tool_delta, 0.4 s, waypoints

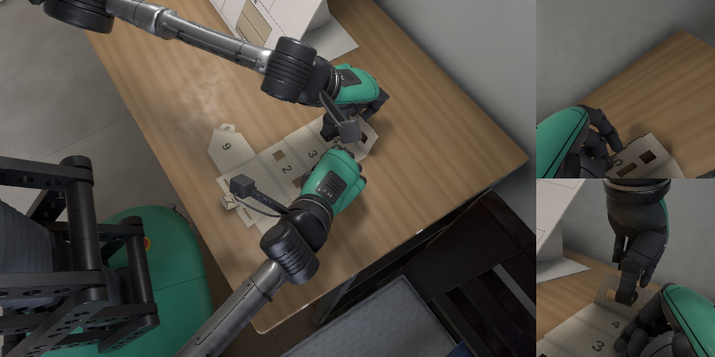R 74 648 328, 1 81 58, 68 -44 59, 0, tips 21 44 81, 17 50 124, 6 43 74, -10 40 66, -22 39 60. L 120 615 376, 6 100 -4, -84 3 -54, 25, tips 16 -17 107, 17 -70 105, 6 -44 74, -10 -40 66, -22 -39 60. Base. Camera 659, -3 91 42, 100 3 0

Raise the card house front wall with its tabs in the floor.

R497497507501500500500t500500500i500499500m500500500r500499500l500500500 L501502508497499500503t500499500i499494504m500500500r500500500l500500500 B500500500
